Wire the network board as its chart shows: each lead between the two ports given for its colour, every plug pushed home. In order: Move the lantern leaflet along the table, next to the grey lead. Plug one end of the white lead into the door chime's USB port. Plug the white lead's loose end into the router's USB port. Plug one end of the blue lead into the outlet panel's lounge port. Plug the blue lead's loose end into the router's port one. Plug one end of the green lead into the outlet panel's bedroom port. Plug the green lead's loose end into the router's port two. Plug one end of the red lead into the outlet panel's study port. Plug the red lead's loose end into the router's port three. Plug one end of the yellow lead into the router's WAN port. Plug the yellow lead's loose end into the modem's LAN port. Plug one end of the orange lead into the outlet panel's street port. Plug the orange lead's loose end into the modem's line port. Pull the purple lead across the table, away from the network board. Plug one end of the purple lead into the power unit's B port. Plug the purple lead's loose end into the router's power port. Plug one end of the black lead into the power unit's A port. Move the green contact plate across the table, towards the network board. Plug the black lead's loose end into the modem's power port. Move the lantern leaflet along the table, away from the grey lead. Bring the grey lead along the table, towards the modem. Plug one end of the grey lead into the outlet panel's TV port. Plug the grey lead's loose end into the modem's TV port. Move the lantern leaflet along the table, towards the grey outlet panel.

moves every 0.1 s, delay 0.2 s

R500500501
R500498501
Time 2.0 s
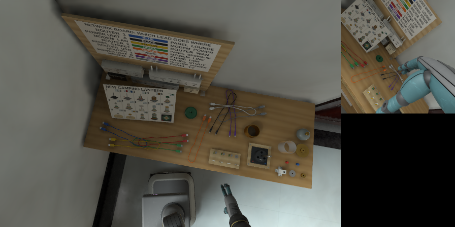C578 R558719207500600500497500600081t513490603i518589604m503590605e522727144

R500491501e500492500
R500482501e500483501
R501473501e500475503
R501469501e501472506
R501470502e501473505
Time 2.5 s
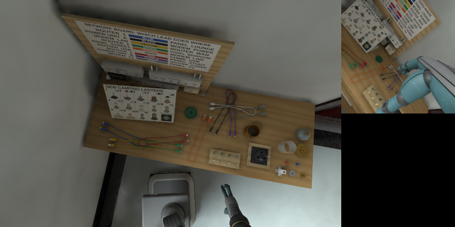C578 R558716207500600500497500600081t513490603i518589604m503590605e522725144

R500471502e500473503
R500473501e500473500
R500473501e500473499
R500473501e500473499
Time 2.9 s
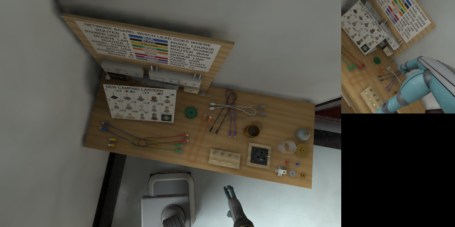C578 R558706207500600500497500600081t513490603i518589604m503590605e522716145

R500477501e500474496
R500484501e499478493
hold
hold
